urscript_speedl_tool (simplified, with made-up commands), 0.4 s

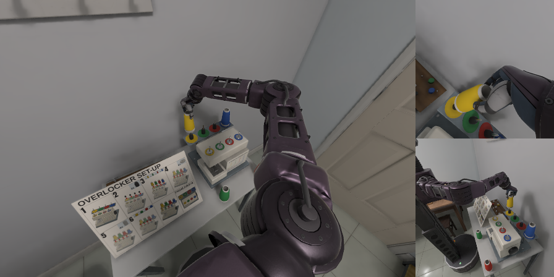R -95 405 548, 0 100 0, -63 0 78, 22, tips 13 16 105, 12 62 106, 5 38 53, -8 36 47, -18 35 43. Base. Head -45 46. Camera 751, 0 72 69, 100 0 0

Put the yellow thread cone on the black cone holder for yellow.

speedl(in_tool([-0.007, -0.003, 0.024, 0.00, 0.00, 0.00]), a=5)
rq_move(233)
set_thumb([0.000, 0.000, 0.000])
set_index([0.000, 0.000, 0.000])
set_middle([0.000, 0.000, 0.000])
set_ring([0.000, 0.000, 0.000])
set_little([0.000, 0.000, 0.000])
set_base([0.000, 0.000, 0.000])
set_head([0.00, 0.00])
